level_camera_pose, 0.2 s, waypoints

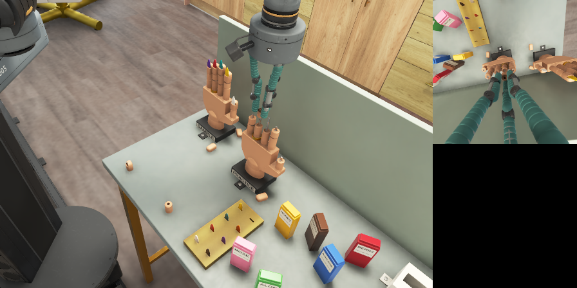R 123 453 567, 0 100 0, -94 0 34, 16. Base. Camera 682, 3 71 70, 100 -4 0
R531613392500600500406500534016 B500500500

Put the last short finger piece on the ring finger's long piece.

R531614392500600500406500534011
